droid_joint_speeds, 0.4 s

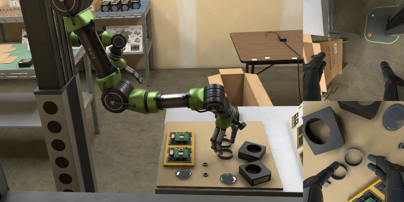R joints 9 13 85 34 -77 120, 589 -238 987, 0 0 -100, -65 -76 0, 67, tips 0 -43 145, 12 42 147, -12 41 147. L joints 0 -57 145 0 -108 0, 137 220 1031, 34 0 -94, -94 0 -34, 126, tips 0 75 145, 12 -74 147, -12 -74 147. Torso joints 811. Base. Camera 489 -1396 1762, -13 88 -45, 99 11 -6

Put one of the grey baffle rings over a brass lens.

[0.00, 0.01, -0.03, 0.00, 0.02, -0.02, 0.46, 0.000, 0.000, 0.000, 0.000, 0.000, 0.000, 0.000, 0.000, 0.000, 0.00, 0.00, 0.00, 0.00, 0.00, 0.00, 0.00, 0.000, 0.000, 0.000, 0.000, 0.000, 0.000, 0.000, 0.000, 0.000, 0.000, 0.000, 0.000, 0.000]
